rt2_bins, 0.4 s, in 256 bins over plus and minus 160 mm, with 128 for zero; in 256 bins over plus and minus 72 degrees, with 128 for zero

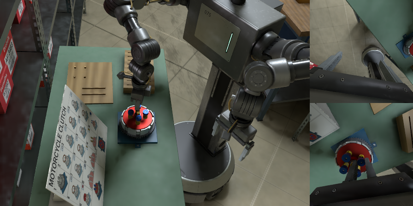R 493 -28 121, 0 0 -100, -75 -66 0, 22. L 448 390 293, 0 0 -100, 0 -100 0, 110. Camera 1080 665 1151, -47 -48 -74, -78 62 9

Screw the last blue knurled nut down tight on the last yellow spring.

0 128 128 128 128 128 39 229 128 128 128 128 128 128 0
